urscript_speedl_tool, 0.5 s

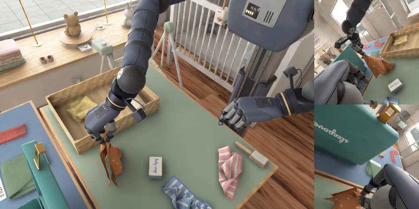R -142 559 377, 0 100 0, -91 0 -42, 0, tips 14 36 124, 18 49 125, 6 45 62, -10 43 56, -22 42 51. L 224 482 388, -31 95 2, 95 31 -9, 22, tips 15 -21 125, 15 -73 126, 6 -43 75, -10 -40 66, -22 -39 60. Base. Camera 1604, 2 72 69, 100 -3 0

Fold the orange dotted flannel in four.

speedl(in_tool([0.000, 0.000, -0.011, 0.00, 0.00, 0.00]), a=5) # right
rq_move(255) # right
set_thumb([0.000, 0.000, 0.000]) # right
set_index([0.000, 0.000, 0.000]) # right
set_middle([0.000, 0.000, 0.000]) # right
set_ring([0.000, 0.000, 0.000]) # right
set_little([0.000, 0.000, 0.000]) # right
speedl(in_tool([0.000, -0.003, -0.009, 0.00, 0.00, 0.00]), a=5) # left
rq_move(196) # left
set_thumb([0.000, 0.000, 0.000]) # left
set_index([0.000, 0.000, 0.000]) # left
set_middle([0.000, 0.000, 0.000]) # left
set_ring([0.000, 0.000, 0.000]) # left
set_little([0.000, 0.000, 0.000]) # left
set_base([0.000, 0.000, 0.000])
